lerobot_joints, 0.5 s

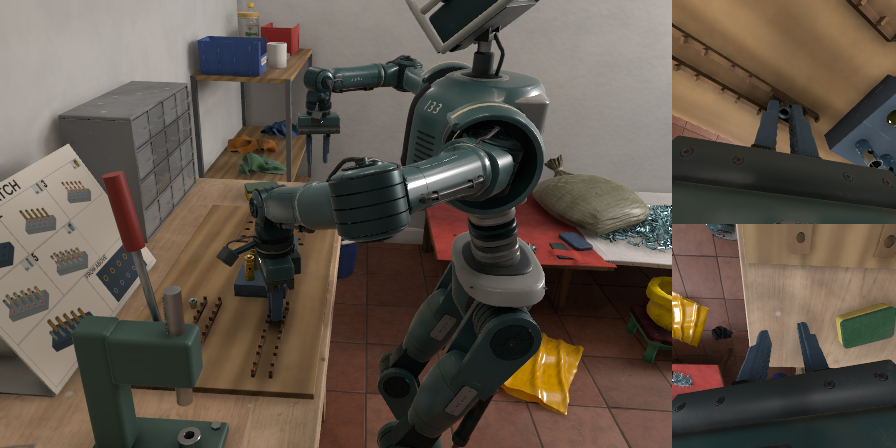R joints 94 79 -91 121 -88 91 -62, 366 -339 133, 1 1 -100, 97 26 1, 32. L joints 101 55 -120 117 -94 69 -99, 392 241 33, 0 0 -100, 35 -94 0, 14. Torso joints 430. Base. Camera 252 1066 598, 4 -90 -42, -100 -5 3
{"right_j1.pos": 93.8, "right_j2.pos": 78.6, "right_j3.pos": -91.0, "right_j4.pos": 121.2, "right_j5.pos": -87.9, "right_j6.pos": 91.4, "right_j7.pos": -62.3, "right_grip.pos": 29, "left_j1.pos": 101.0, "left_j2.pos": 55.5, "left_j3.pos": -119.9, "left_j4.pos": 117.1, "left_j5.pos": -93.8, "left_j6.pos": 68.9, "left_j7.pos": -99.2, "left_grip.pos": 13, "t1.pos": 429.9, "forward.pos": 0.0, "left.pos": 0.0, "turn_left.pos": 0.0}

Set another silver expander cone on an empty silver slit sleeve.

{"right_j1.pos": 93.7, "right_j2.pos": 78.5, "right_j3.pos": -91.0, "right_j4.pos": 121.1, "right_j5.pos": -87.9, "right_j6.pos": 91.4, "right_j7.pos": -62.3, "right_grip.pos": 29, "left_j1.pos": 103.7, "left_j2.pos": 55.3, "left_j3.pos": -116.7, "left_j4.pos": 117.8, "left_j5.pos": -89.5, "left_j6.pos": 71.3, "left_j7.pos": -99.8, "left_grip.pos": 0, "t1.pos": 429.9, "forward.pos": 0.0, "left.pos": 0.0, "turn_left.pos": 0.0}
